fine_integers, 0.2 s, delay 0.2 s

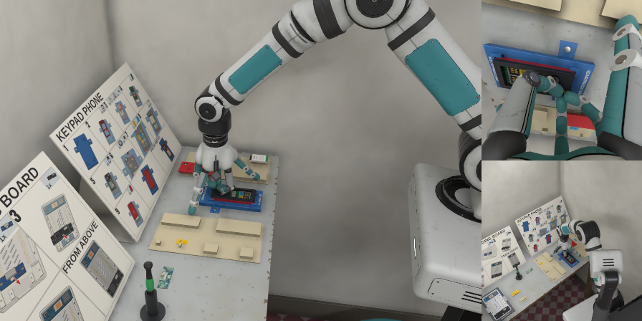R 615 -76 785, -3 -8 -100, 83 -56 2, 6, tips 0 -10 132, 103 -34 137, 7 9 133, -7 9 133, -104 -34 137. Camera 332 740 1439, 22 -81 -55, -95 -29 5
61461,-7606,78533,27247,14511,-975,573,0,-1006,13205,10348,-3390,13693,681,870,13262,-701,910,13273,-10351,-3393,13725

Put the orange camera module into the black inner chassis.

61446,-7608,78376,27239,14515,-965,870,0,-1215,13226,10401,-3390,13626,774,963,13243,-807,1004,13271,-10353,-3415,13751
